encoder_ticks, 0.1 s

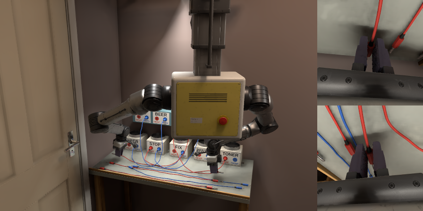R joints 54 27 -110 116 -133 82 29, 272 -94 49, -3 -12 -99, 95 -32 1, 13. L joints 35 59 -62 80 53 -66 94, 475 504 52, 8 19 -98, -93 37 -1, 13. Torso joints 537. Base. Camera -1231 137 838, 96 6 -26, 6 -100 -1
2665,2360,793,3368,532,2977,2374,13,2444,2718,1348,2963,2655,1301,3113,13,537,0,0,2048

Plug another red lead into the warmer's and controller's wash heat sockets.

2679,2350,783,3426,531,3017,2373,0,2398,2804,1357,3110,2649,1291,3182,0,537,0,0,2048
